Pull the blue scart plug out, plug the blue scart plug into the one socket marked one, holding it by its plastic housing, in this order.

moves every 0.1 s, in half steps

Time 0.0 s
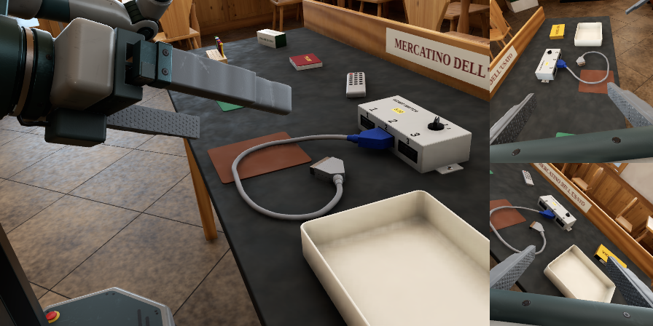C528 R494539349571548551569463438128e373548300 L490527508539556427413497451128e412550587

R497498502500500500496 L497498502
R505502511500502496500
R515510528503504489494
R527518549504508484500
R539526568506510480493
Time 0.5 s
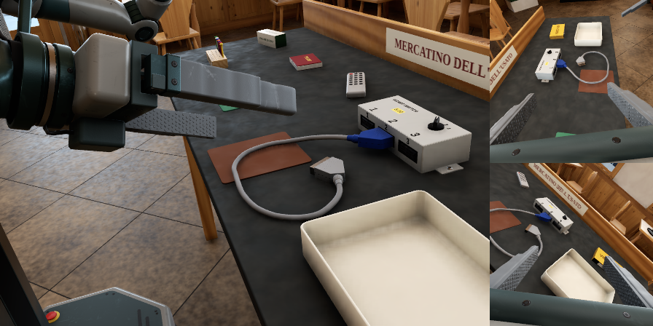C528 R498542355576543550565460435111e373550301 L490527508539557427413497451128e412550587

R547530581508514479500
R552536593512516481493
R553536599511516484500
R554536603513516490492
R552536604511516495500
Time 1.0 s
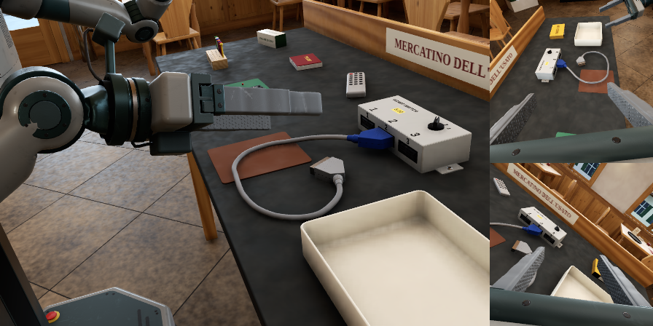C528 R510551375585530543552459425096e382563308 L490527508539557427413497451128e412550587

R551536603511516503500e600614594
R550536601511516507493e608630631
R550536601511518514500e614636664
R551538603513518520493e618624690
R549540604511518526500e623600706
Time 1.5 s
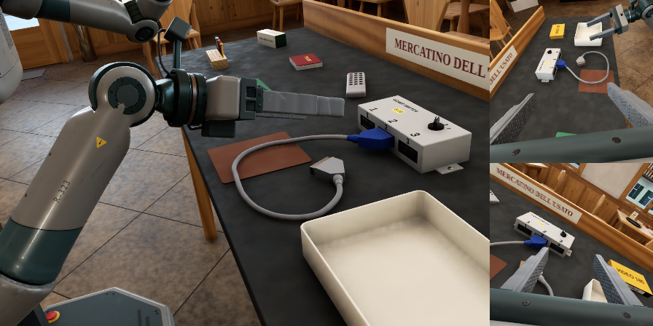C528 R522560396588534534544470415082e404590337 L490527508539557427413497451128e412550587

R548542602510518531492e620574712
R543542598509518537500e615546708 L497498499
R541540590508518540500e605520696
R537540580506518541500e594500677
R535540572505516539500e584486660
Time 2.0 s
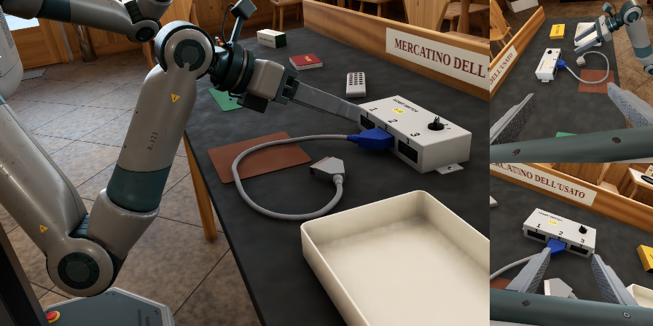C528 R532569416579555525538487408074e427600380 L490527508539556427413497451128e412550587

R531542563503516540500e574476645
R531542554503516540500e565468626
R528542542501516537500e555464605
R523538530501512532500e545466581
R518532517500510526500e534472556
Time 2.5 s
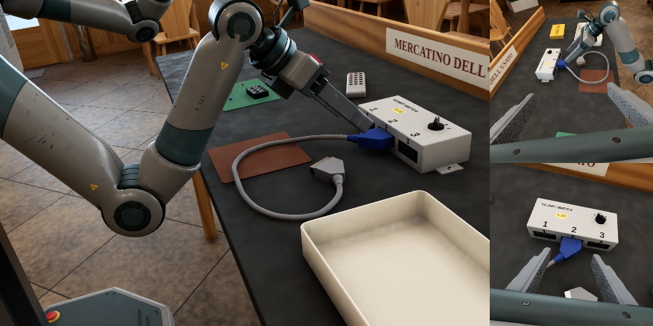C528 R538579426564575519530498405074e441594406 L490527508539556427413497451128e412550587

R511520507499508517500e525480537
R504510502499504510500
hold
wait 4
R498498497
hold
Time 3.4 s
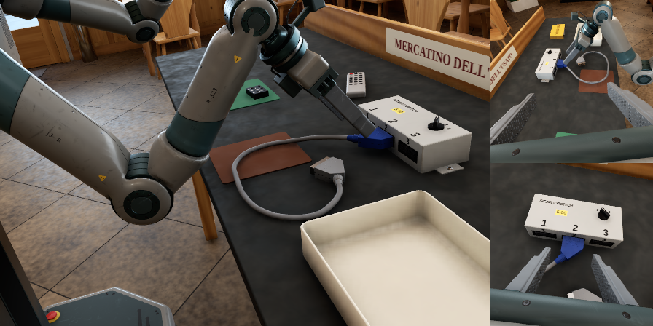C528 R539581427559579517528500404074e444592411 L490527508539556427413497451128e412550588

hold
hold
R508510502502502499496e495500519
R519522505502502499490e491500538
R531536509e487498552
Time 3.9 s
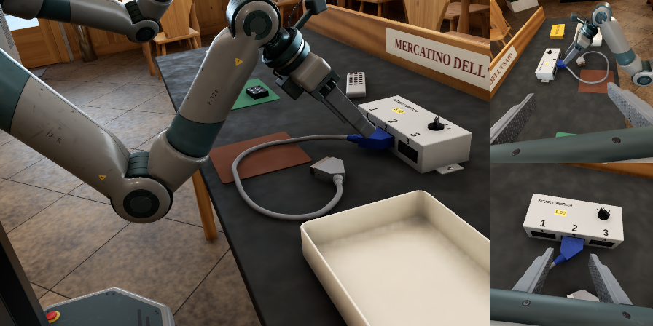C528 R541583427560578517527500404064e443592414 L489527508539556427413497451128e412550587

R536542509500500500496e488496554
R533540508e490494553
R527536507499500498500e492492552
R519524505e494492544
R513516502e495492534
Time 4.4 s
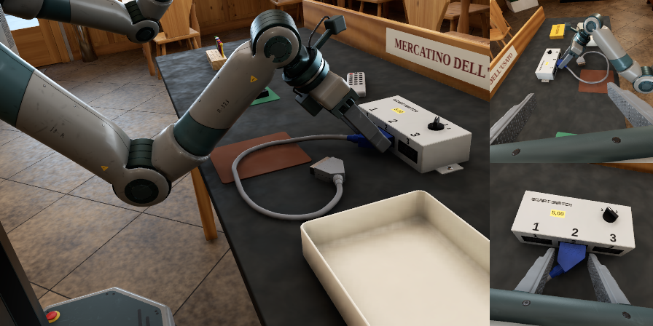C528 R548591429559578517528500404060e441590425 L490527508539556427413497451128e412550587

R505508501
hold
hold
R499498498500500500460
R499498498500500500460
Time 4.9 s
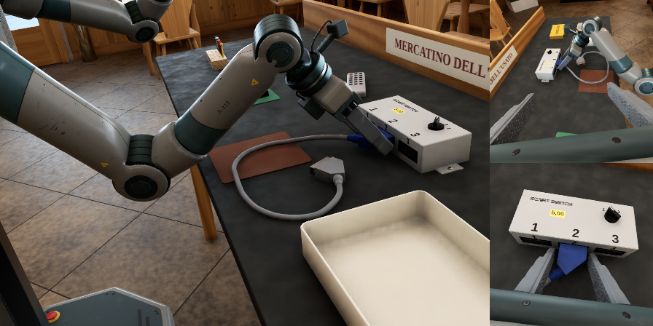C528 R549593430560578517527500404048e440590427 L489527508539556427413497451128e412550587

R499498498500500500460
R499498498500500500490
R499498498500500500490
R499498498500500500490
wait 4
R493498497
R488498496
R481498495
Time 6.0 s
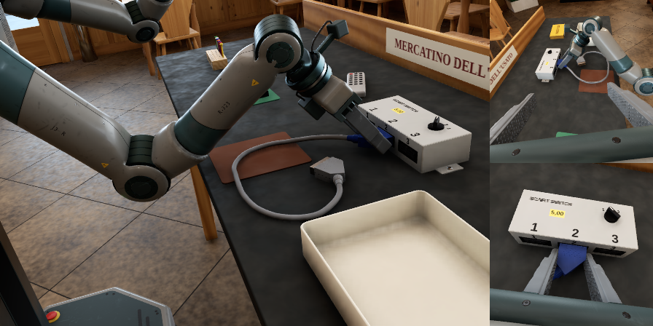C528 R549593429560578517527500404046e440590427 L490527509539556427413497451128e412550588

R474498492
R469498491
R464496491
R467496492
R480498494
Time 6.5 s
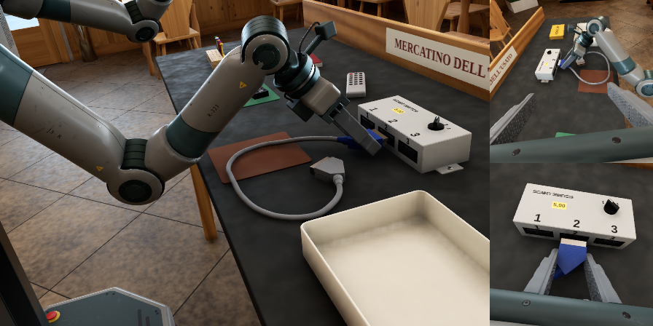C528 R543592428560578517527500404046e437592427 L489527508539556427413498452128e412550588

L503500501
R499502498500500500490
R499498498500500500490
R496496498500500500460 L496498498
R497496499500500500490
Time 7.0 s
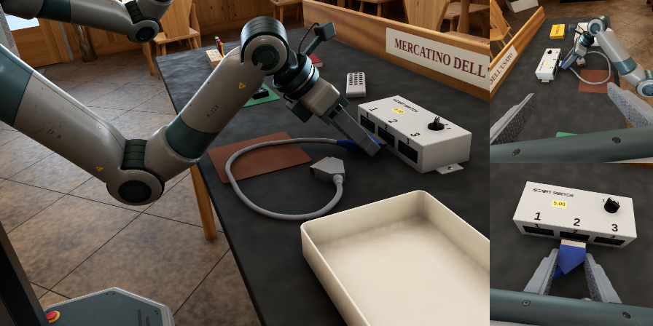C528 R543592428560578517527500404046e437592427 L490527508539556427413497451128e412550587

R499498498500500500490 L496498498
R499498498500500500490
hold
hold
hold
R493498511
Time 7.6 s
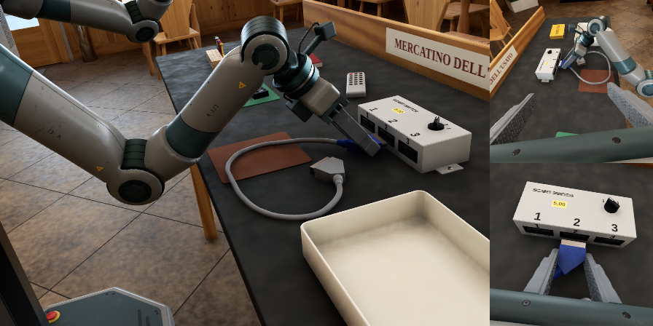C528 R543592428560578517527500404046e437592427 L490527509539556427413497451128e412550588

R489496528502498499500
R481494549e483502527
R478490563501498497500e480500533
R480490564e482500532
R486490558e490500518
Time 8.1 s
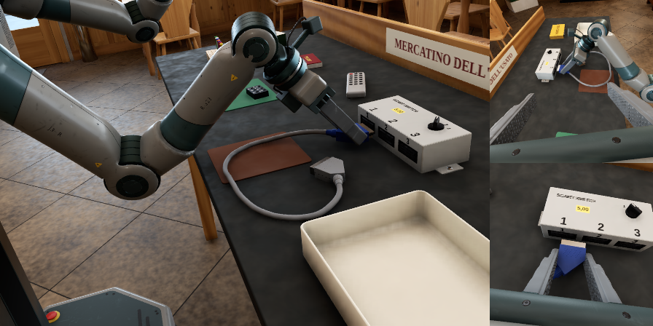C528 R540591440561578518528500404046e433592433 L489527509539556427413497451128e412550588

R496494540502498499500e499498505
R502496527e504496502
hold
hold
R500498500
R499498498500502500500
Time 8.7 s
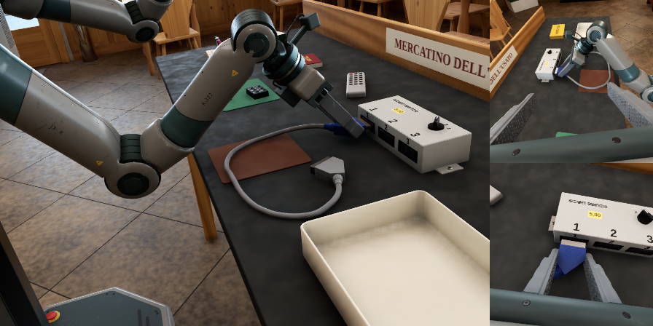C528 R540591444561577519529500404046e433592434 L490527509539556427413497451128e412550587

R499498498
hold
hold
R504498500
R507498500
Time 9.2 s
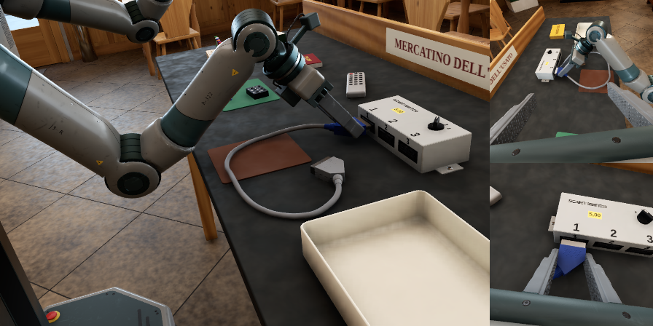C528 R540591444561577518529500404046e433592434 L489527509539556427413497451128e412550588

R513498502
R513498502
R515498502
R516498504
R518498503502496499500
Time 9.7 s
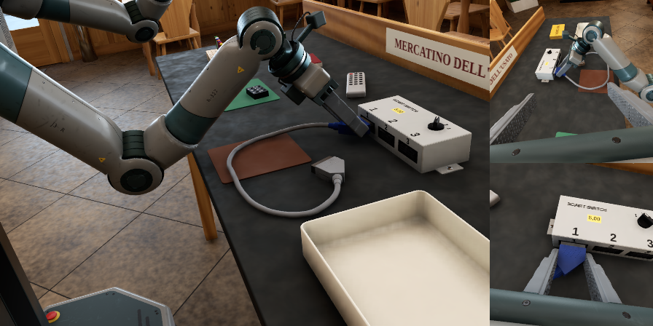C528 R543591445560578518529500404046e435590435 L489527508539556427413497451128e412550587

R518498503501492497500
R519498505502502496500
R520498506502512496500
R523498507502506496500 L502500499
R524498504501494495500e512498485
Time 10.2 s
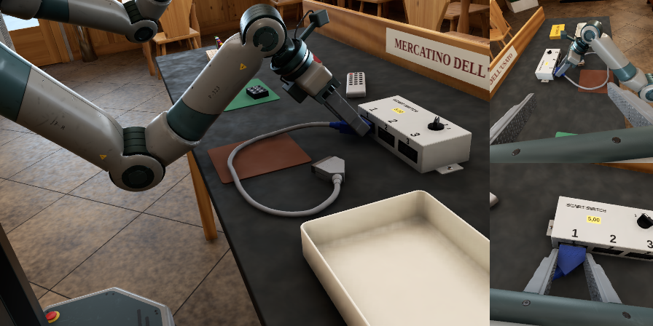C528 R543591445559579517527500404046e437589435 L489527509539556427413497451128e412550587

R524498504503496493500
R520498506503506493500
R520498506503506493500
R522498505503500493500
hold
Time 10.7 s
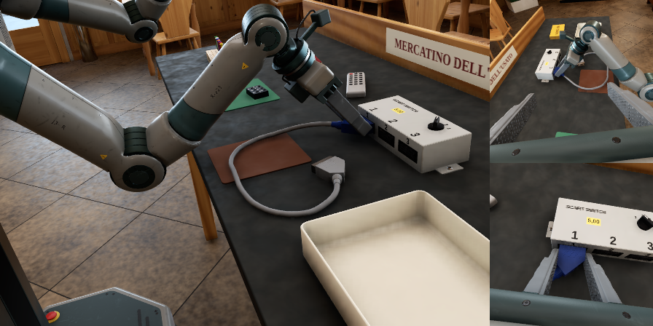C528 R544591445559579517527500404046e437589435 L489527508539556427413497451128e412550587

hold
R514498503
R505498501502498496500
R500498500
R495498499
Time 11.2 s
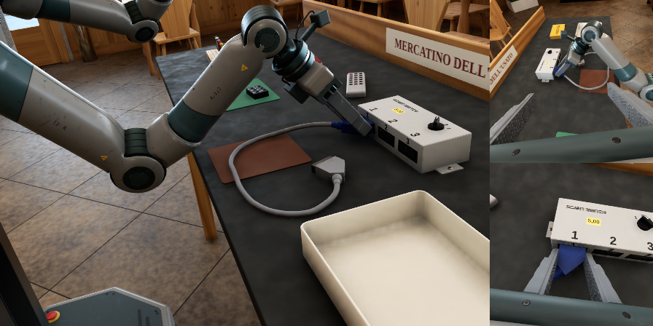C528 R544591445560578517528500404046e436590435 L490527509539556427413497451128e412550587

R495498499
hold
L496496498
R493498497 L496498498
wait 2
R497498499
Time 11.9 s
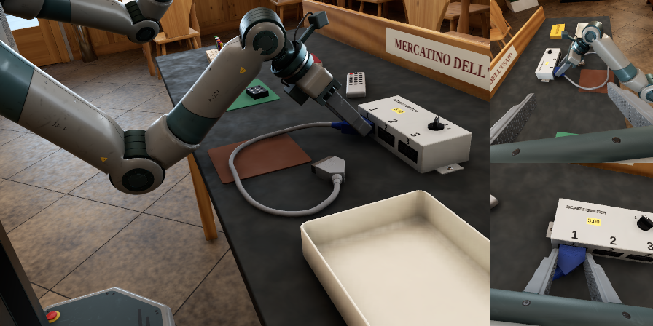C528 R544591445561577518528500404046e435590435 L490527509539556427413497451128e412550588

R500498500500498500516
hold
hold
hold
R499496498501498502508
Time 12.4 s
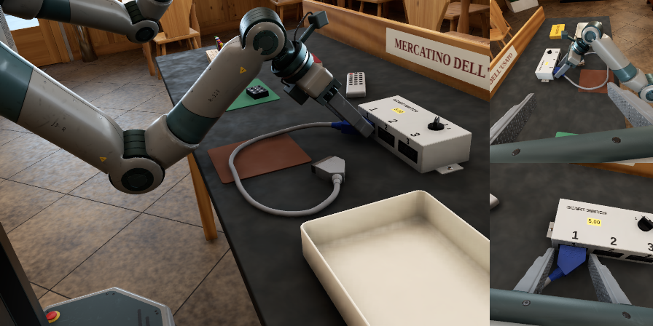C528 R544591445561577518529500404062e435590435 L489527509539556427413497451128e412550588

R492488495
R484476493500500500506 L498496497
R470456490e505496501
R458438488500500500504e511492503
R455422483e521486504
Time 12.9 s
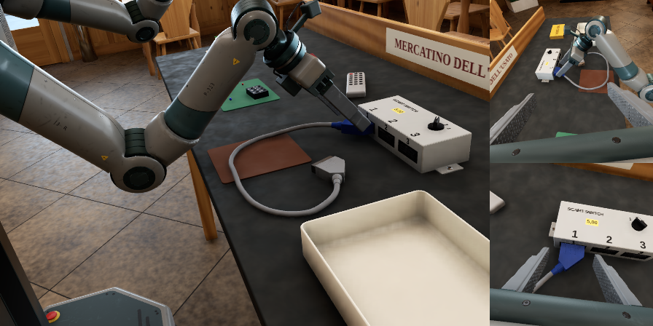C528 R540584444561577518529500404080e436589435 L489527508539556427413497451128e412550588

R457416484e529478508
R463412485e537470510
R468416489e541466510
R476428491e536466513
R484448493e523466533
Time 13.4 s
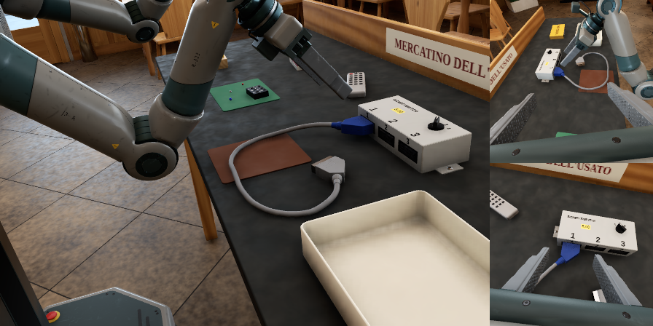C528 R532567442561577519529500404080e443584437 L489527508539556427413497451128e412550588

R490468495e510474536
hold
hold
R499498498
hold
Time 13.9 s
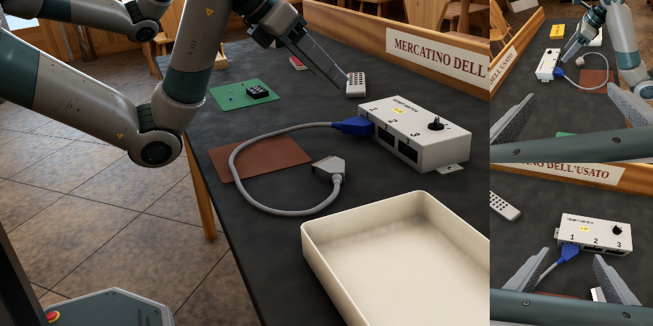C528 R531563441560577519529500404080e444581442 L489527508539556427413497451128e412550588

hold
hold
hold
hold
hold
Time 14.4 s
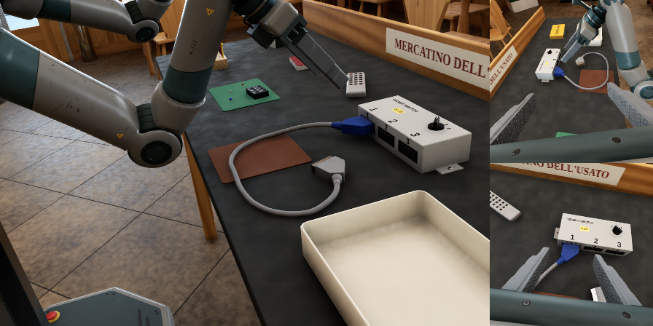C528 R531563442560577519529500404080e444581442 L489527508539556427413497451128e412550588

done
